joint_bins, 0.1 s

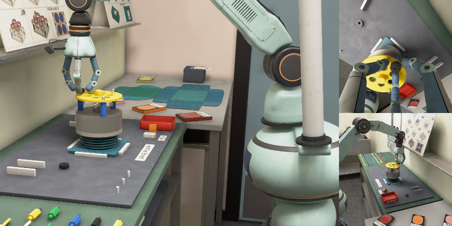R joints -14 32 73 -2 68 92, 563 143 193, 1 0 -100, 22 -98 0, 34, tips 0 -25 146, 21 13 147, -21 12 146. Torso joints 286. Base. Camera 67 1431 465, 17 -95 -24, -98 -18 3

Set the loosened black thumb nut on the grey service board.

128 128 129 128 128 128 45 128 128 128 128 128 128 128 128 128 128 128 128 128
